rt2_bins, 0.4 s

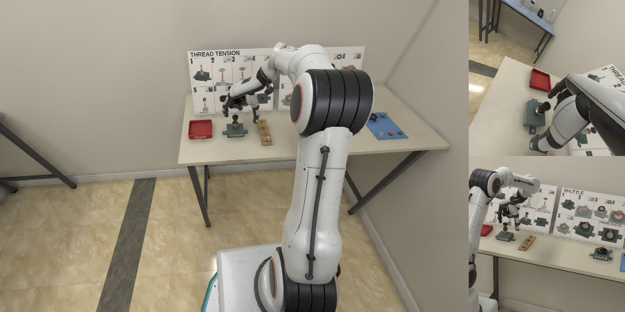R 689 39 103, 0 0 -100, 42 91 0, 78, tips 22 -1 177, 21 134 178, 9 62 106, -14 57 94, -30 55 85. Camera 18 147 642, 64 -8 -77, -12 -99 0

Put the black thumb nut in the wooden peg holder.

0 136 141 126 128 128 128 161 128 140 128 128 113 126 128 128 128 128 128 128 128 128 128
